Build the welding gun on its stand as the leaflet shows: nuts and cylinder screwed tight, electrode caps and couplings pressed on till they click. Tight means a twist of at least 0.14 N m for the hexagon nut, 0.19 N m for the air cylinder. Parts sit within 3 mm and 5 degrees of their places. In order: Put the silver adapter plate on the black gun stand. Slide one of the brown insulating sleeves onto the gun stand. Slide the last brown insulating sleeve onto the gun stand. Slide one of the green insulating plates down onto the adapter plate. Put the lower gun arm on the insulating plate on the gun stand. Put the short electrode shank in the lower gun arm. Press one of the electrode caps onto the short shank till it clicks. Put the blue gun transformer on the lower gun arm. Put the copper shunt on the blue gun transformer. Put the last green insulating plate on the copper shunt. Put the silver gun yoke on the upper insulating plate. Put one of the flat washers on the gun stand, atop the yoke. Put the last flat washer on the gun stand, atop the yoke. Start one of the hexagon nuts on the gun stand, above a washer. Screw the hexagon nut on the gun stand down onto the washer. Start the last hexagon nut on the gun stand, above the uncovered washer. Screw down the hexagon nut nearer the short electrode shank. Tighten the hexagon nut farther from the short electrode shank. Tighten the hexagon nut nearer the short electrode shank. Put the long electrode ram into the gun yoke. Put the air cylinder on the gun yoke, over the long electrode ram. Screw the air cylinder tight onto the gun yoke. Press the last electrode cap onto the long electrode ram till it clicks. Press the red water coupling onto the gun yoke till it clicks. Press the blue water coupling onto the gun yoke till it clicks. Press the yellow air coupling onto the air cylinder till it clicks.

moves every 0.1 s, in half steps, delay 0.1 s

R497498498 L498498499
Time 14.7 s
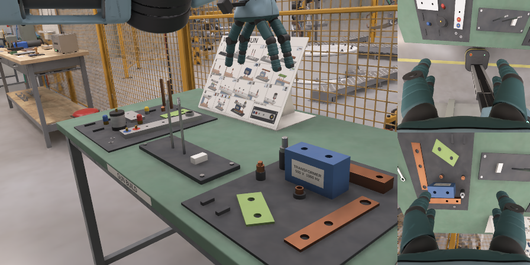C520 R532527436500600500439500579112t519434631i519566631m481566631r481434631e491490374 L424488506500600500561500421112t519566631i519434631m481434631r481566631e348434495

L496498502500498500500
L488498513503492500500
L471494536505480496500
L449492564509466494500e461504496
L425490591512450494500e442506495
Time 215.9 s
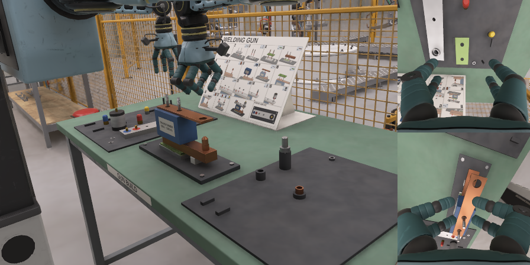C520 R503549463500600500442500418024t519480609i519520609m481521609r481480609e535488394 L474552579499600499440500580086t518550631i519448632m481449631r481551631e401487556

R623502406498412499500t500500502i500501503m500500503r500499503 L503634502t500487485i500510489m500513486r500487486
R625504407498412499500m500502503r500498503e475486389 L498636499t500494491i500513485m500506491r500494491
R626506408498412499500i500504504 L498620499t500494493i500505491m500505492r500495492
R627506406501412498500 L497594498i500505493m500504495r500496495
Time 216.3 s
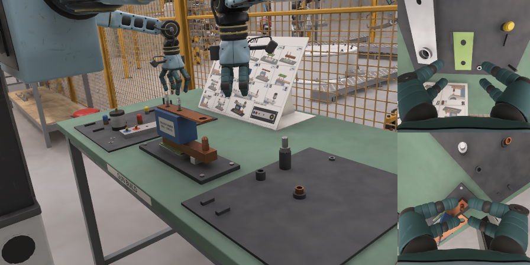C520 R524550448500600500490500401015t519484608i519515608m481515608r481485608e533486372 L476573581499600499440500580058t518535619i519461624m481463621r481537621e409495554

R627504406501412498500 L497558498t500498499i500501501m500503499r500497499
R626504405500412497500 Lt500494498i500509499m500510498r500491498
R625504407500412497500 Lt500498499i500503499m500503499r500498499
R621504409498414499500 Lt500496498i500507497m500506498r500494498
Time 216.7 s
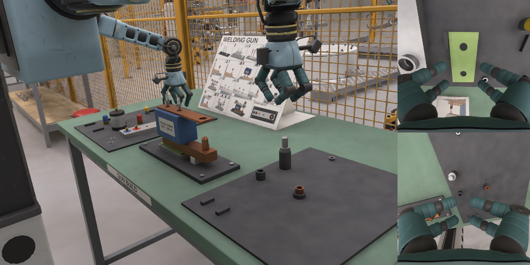C520 R546550433499600501540501408018t519483609i519517609m481517609r481484609e527485358 L476585580499600500440500580050t518532617i519466619m481467618r481533618e412500553

R604502422498426499500 Lt500503501i500498498m500497499r500503499
R583502438500442497500 Lr500503499
R549500461500464497500 Lt500503501
hold
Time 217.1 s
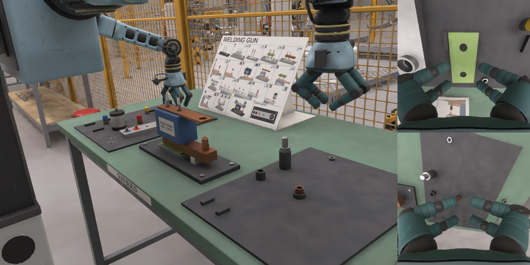C520 R565551419499600500576501435018t519483609i519517609m481517609r481484609e525486354 L476586580500600500440500580046t518531616i519469617m481469616r481531617e411500553

hold
hold
hold
hold
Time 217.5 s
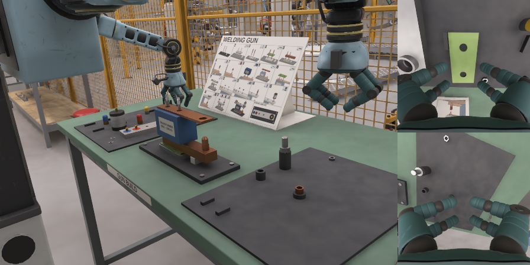C520 R568551417500600500581500441018t519483609i519517609m481517609r481484609e524486354 L476586580500600500440500580049t518533616i519467617m481467616r481533616e411500553

hold
R497500500
R496500502
hold
hold
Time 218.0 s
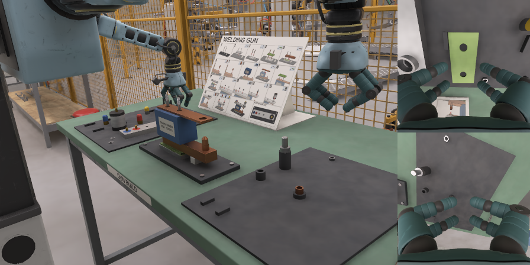C520 R567551417500600500581500441018t519483609i519517609m481517609r481484609e524486354 L476586580500600500440500580049t518533616i519467617m481467616r481533616e411500553

hold
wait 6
L498514496
L498528496
L498536496
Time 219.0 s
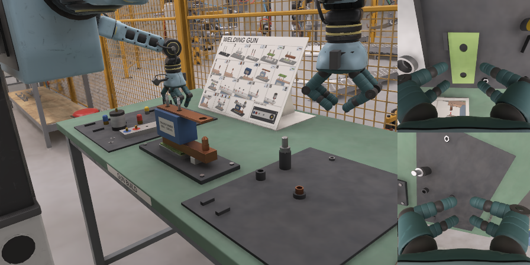C520 R567551417500600500581500441018t519483609i519517609m481517609r481483609e524486354 L476587580500600500440500580049t518533616i519467617m481467616r481533616e411500553

L497532498
L498524499
L498516499
hold
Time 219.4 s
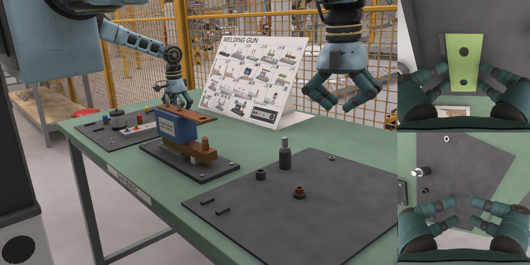C520 R567551417500600500581500441018t519483609i519517609m481517609r481483609e524486354 L476592580499600500440500580049t518533616i519467617m481467616r481533616e413503552

hold
hold
L498502499t500495495i500505495m500505495r500494495
L498504499
Lt500495497i500510494m500510494r500493496
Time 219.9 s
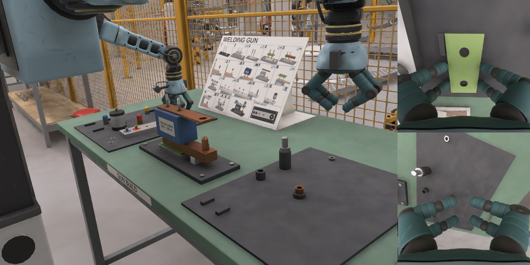C520 R567551417500600500581500441018t519483609i519517609m481517609r481483609e524486354 L476593580500600500440500580048t518532616i519468616m481468616r481532616e414504551

Lt500498501i500504500m500504500r500496500
L496504499t500496499i500506498m500506498r500494498
Lt500495498i500506498m500506498r500493497
Lt500495497i500507496m500507496r500492496
Li500508496m500508496
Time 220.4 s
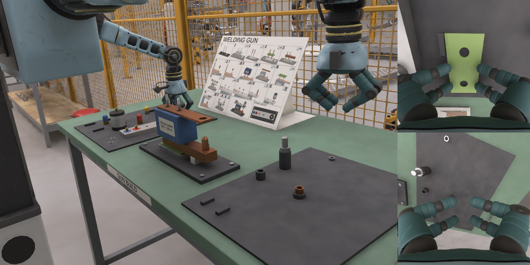C520 R567551417500600500581500441018t519483609i519517609m481517609r481484609e524486354 L476593580500600500440500580037t519527612i519473612m481473612r481527612e414504551

Lt500494497i500509496m500509496r500491496
hold
Lt500493496i500510495m500510495r500489495
hold
L498502499t500492496i500512494m500512494r500488494
L498496499m500513494r500487494
L497490498i500513494
L497482498t500493497i500511495m500511495r500489495
L497474493500504500500t500494498i500510496m500510496r500491496
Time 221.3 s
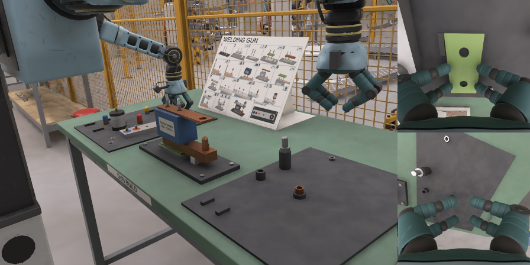C520 R567551417500600500581500441018t519483609i519517609m481517609r481483609e524486354 L476592580500600500440500580037t519527612i519473612m481473612r481527612e414504551

L499464463500516500500t500495498i500508497m500509497
L503454426500532500500m500508497r500492497e476468513
R498498499 L507444393500548500500t500496498i500507497m500507497r500493497
L507436373500558500500
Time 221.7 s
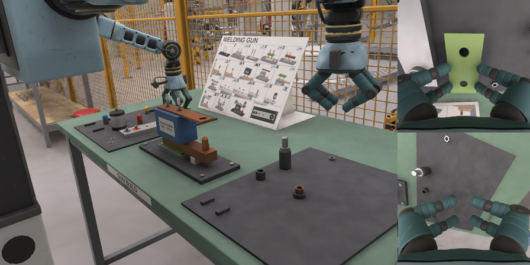C520 R567551417500600500581500441018t519483609i519517609m481517609r481484609e524486354 L477586573500600501450499587037t519527612i519473612m481473612r481527612e410500553

L507432365499562502500
L506430363499564502500t500496499r500494498
L508430361499564502500
L508430361497564500500t500497499
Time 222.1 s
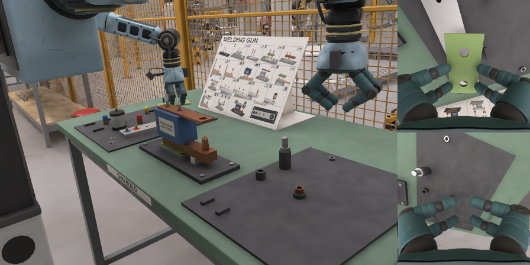C520 R567551417500600500581500441018t519483609i519517609m481517609r481484609e524486354 L479575551500600502483499599037t519527612i519473612m481473612r481527612e406495555

L508432361497564500500i500506497m500506497
L508432361498564503500
L506432360499564502500i500506498e559480490
L506432360499564502500e565478487
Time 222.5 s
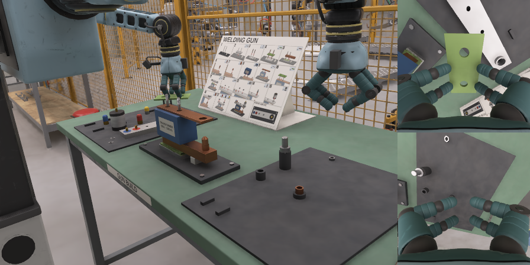C520 R567551417500600500581500441018t519483609i519517609m481517609r481483609e525486354 L480564527500600501520499598037t519527612i519474611m481474611r481527612e410492555

L508430361499564502500e573472483
L508430361499566502500
L508430361499566502500
L507436363499564502500
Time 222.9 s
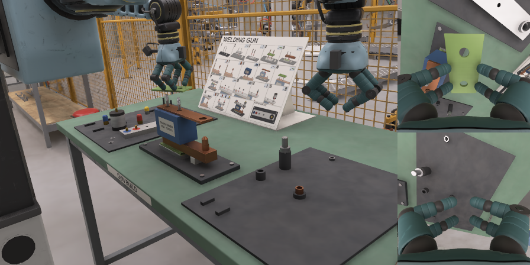C520 R568551417500600500581500441018t519483609i519517609m481517609r481483609e525486354 L482552504500600501555499584037t519527612i519474612m481474611r481527612e421487552

L506454374497558500500
L503480392497548500500
L502512428497532500500
L499536463499518502500
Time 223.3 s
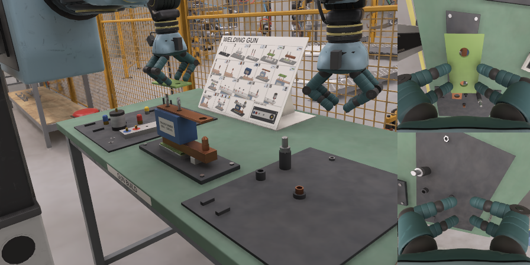C520 R568551417500600500581500441018t519483609i519517609m481517609r481483609e525486354 L484545483500600501579499562037t519527612i519474612m481474611r481527612e436485545

L498536486
hold
hold
hold
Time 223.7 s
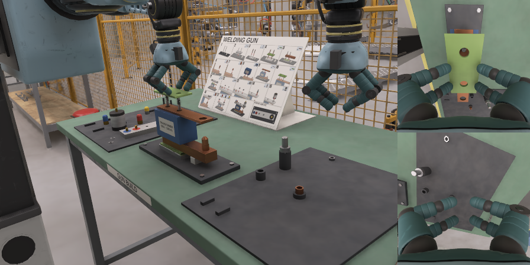C520 R568551417500600500581500441018t519483609i519517609m481517609r481483609e525486354 L484550480499600501582500558037t519527612i519474612m481474611r481527612e440487542

L496500499498500499500
hold
hold
L497498500
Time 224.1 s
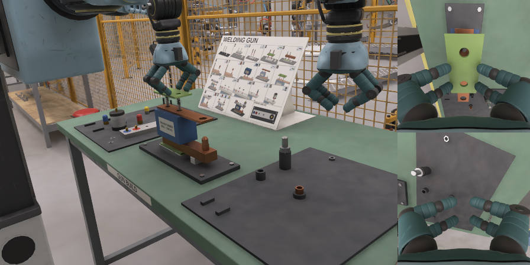C520 R568551417500600500581500441018t519483609i519517609m481517609r481484609e524486354 L484551480499600500582500558037t519527612i519474612m481474611r481527612e440488542

hold
hold
L497498500
L496498502
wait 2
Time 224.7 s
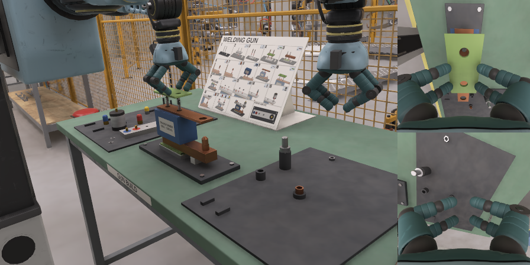C520 R568551417500600500581500441018t519483609i519517609m481517609r481483609e525486354 L484550480499600500582500558037t519527612i519474612m481474611r481527612e440488542

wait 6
L497504500
L497512500503502500500
L497524500
L497534500
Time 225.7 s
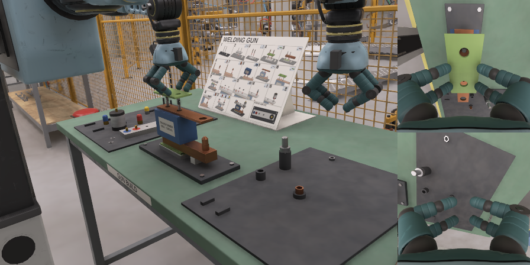C520 R568551417500600500581500441018t519483609i519517609m481517609r481483609e525486354 L484551480499600500582500558037t519527612i519474612m481474611r481527612e440488542

L496536502
L496532502
L497524500
L496518499
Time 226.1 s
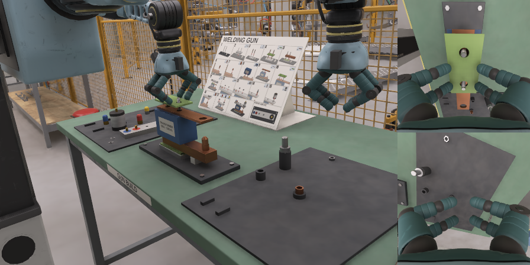C520 R568551417500600500581500441018t519483609i519517609m481517609r481483609e524486354 L484557481499600501582500557037t519527612i519474612m481474611r481527612e440490542

L497512500
L497508500
L498504499
L498504499
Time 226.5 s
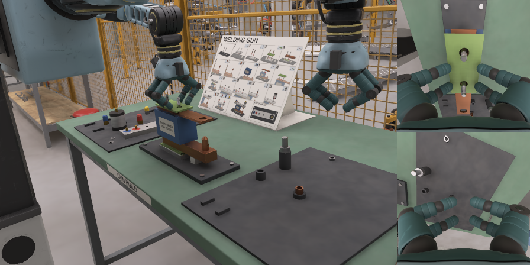C520 R568551417500600500581500441018t519483609i519517609m481517609r481483609e525486354 L484560481499600501582500557037t519527612i519474612m481474611r481527612e440492541

hold
L498500503
hold
L497502505
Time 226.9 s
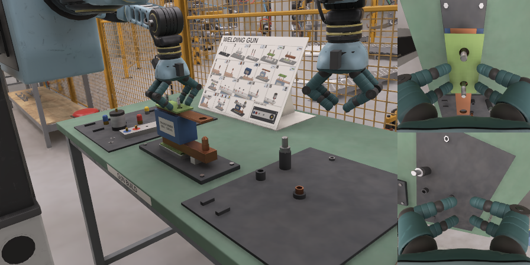C520 R568551417500600500581500441018t519483609i519517609m481517609r481484609e524486354 L484560481500600501582500557037t519527612i519474612m481474611r481527612e440492541

L493502503
L493500500
hold
L496498495
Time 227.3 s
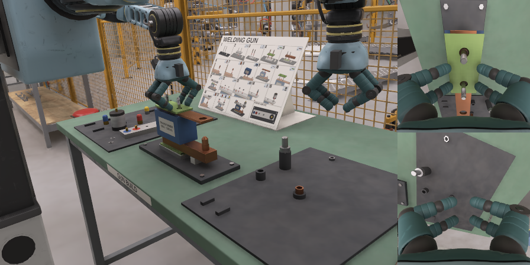C520 R568551417500600500581500441018t519483609i519517609m481517609r481483609e525486354 L483560481500600501582500557037t519527612i519474612m481474611r481527612e440492542

L500500497
L501500498
L500502500
L496502502
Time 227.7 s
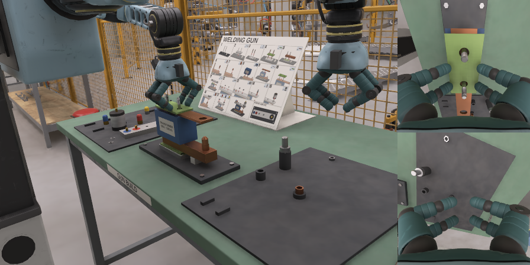C520 R568551417500600500581500441018t519483609i519517609m481517609r481484609e525486354 L484561480500600501582500557037t519527612i519474612m481473611r481527612e440492541

L496502502
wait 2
Lt500498499i500503498m500503499r500497498
Lt500501500i500501500m500501500r500501500
Lt500502501i500498501m500499501r500502502
Lt500505505i500495505m500496504r500506505
hold
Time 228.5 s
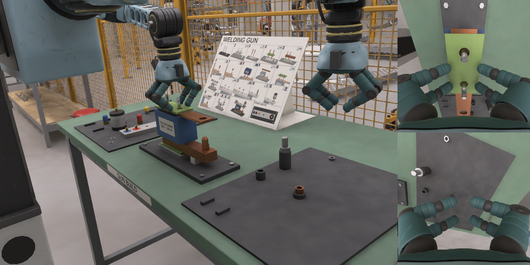C520 R568551417500600500581500441018t519483609i519517609m481517609r481484609e525486354 L484561480500600501582500557039t519528612i519473612m481473612r481527612e440492541

Lm500496503
Lt500502501i500497502r500505504
Lr500504502
L497498500m500499501r500502502
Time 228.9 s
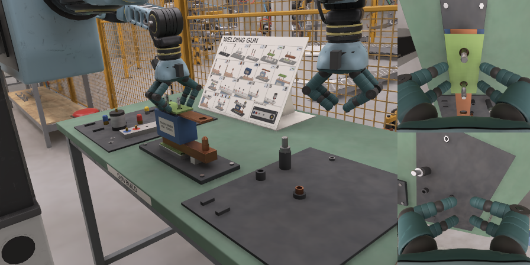C520 R568551417500600500581500441018t519483609i519517609m481517609r481484609e525486354 L484561481500600501582499557048t519532616i519468616m481470615r481532616e440492541

L497490500m500499501r500500501
L497474500r500498499
L497456500i500501500m500498502
L497456500m500499501
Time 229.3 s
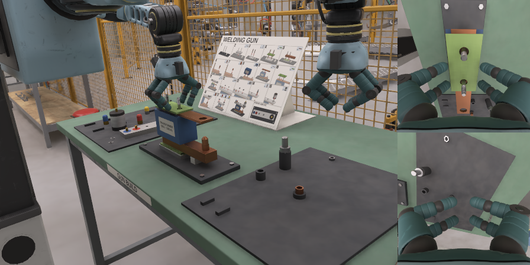C520 R568551417500600500581500441018t519483609i519517609m481517609r481483609e525486354 L484558481500600501582500557050t519533616i519467617m481468615r481533617e440492542

L497470500i500500499r500500499
hold
hold
hold
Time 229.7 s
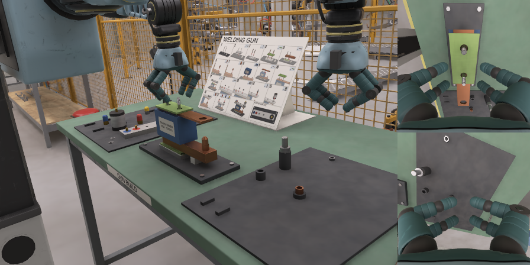C520 R568551417500600500581500441018t519483609i519517609m481517609r481484609e524486354 L484553481500600501582500557049t519533616i519468616m481467616r481533616e440489542

hold
Lt500501502i500498502m500498502r500502502
Lt500509508i500490508m500491508r500509508
Lt500521514i500478514m500479514r500521514
Lt500528512i500475513m500475513r500525513
Lt500523507i500479509m500479509r500521509
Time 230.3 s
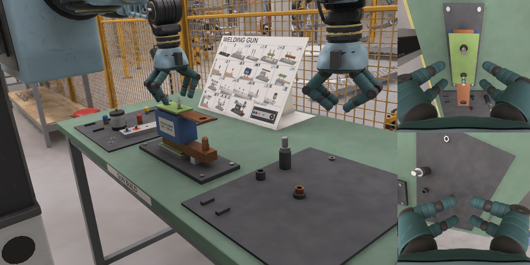C520 R568551417500600500581500441018t519483609i519517609m481517609r481484609e524486354 L484553481500600501582500557067t519542624i519459623m481459624r481541623e440489542

Lm500486503r500513504
Lt500505500i500491501m500491500r500509501
hold
Lr500503499
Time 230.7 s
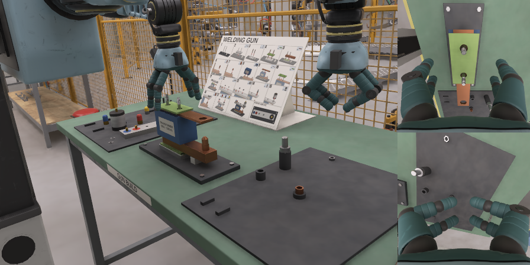C520 R568551417500600500581500441018t519483609i519517609m481517609r481483609e524486354 L484553481500600501582500557111t519565631i519438632m481437632r481563632e440489542

L495484504498498499500
L494458508498494499500
L488442531500478500500t500488500i500512500m500512500r500489500e475464522
Re502494504 L479444568500454500500r500488500e445468540
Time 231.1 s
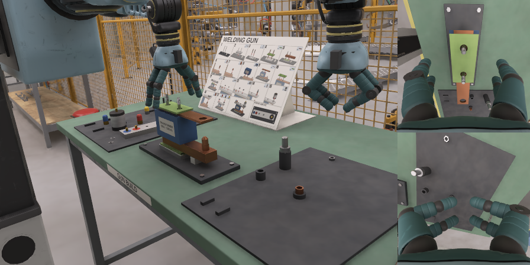C520 R568551417500600500581500441018t519483609i519517609m481517609r481483609e524486354 L484551481500600501581500558112t519566631i519434631m481435631r481565631e439488543

L467458609500428500500t500489500m500511500r500489500e408476555
L459474638500410500500t500489499i500510499m500510499r500490499
L452488655500398500500t500489500i500510500m500511500r500489500
L453494660500394500500t500496500i500510500m500510500r500490500
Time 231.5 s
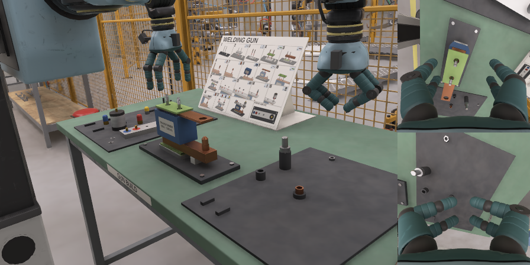C520 R568551417500600500581500441018t519483609i519517609m481517609r481484609e525485354 L480544493500600501562499578092t519553631i519445632m481446631r481554631e426483551

L453496660500392500500t500496500i500504500m500505500r500495500
L453496660500392500500i500504500m500503500r500497500
L454506651502396501500t500496500i500503500m500504500r500496500
L456522638502406501500t500490499i500515499m500515499r500485499
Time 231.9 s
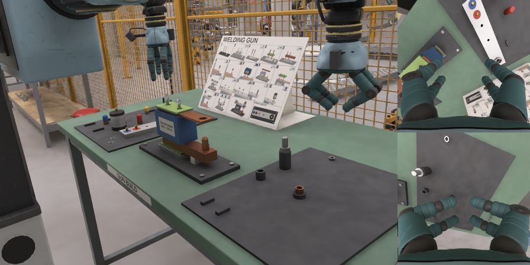C520 R567551417500600500581500441018t519483609i519517609m481517609r481483609e525485354 L472542523501600500498500600074t519545631i519455631m481456631r481544631e403484556

L465554608502426501500t500497500i500504500m500504500r500496500
L477592574502450501500t500502500i500499500m500497500r500502500e475522497
L486626541502472501500i500494500r500507500e498528499
L492648519t500503500
